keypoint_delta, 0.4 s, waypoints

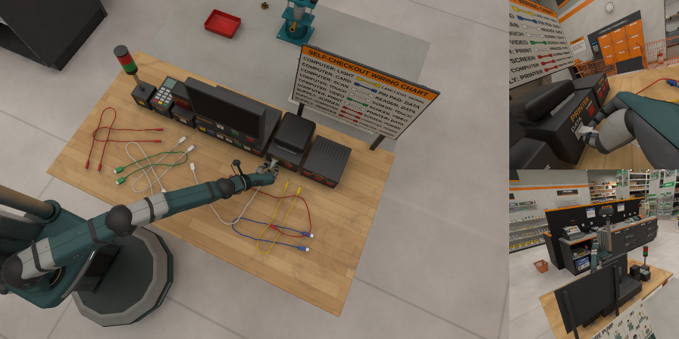R 67 1194 459, 35 50 79, 92 -1 -40, 1, tips 16 37 123, 16 61 125, 7 44 71. Base. Camera 2088, 0 94 35, 100 0 0

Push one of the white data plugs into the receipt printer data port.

R499499500496501502504501498t505535480i507462478m500500494 B500500501
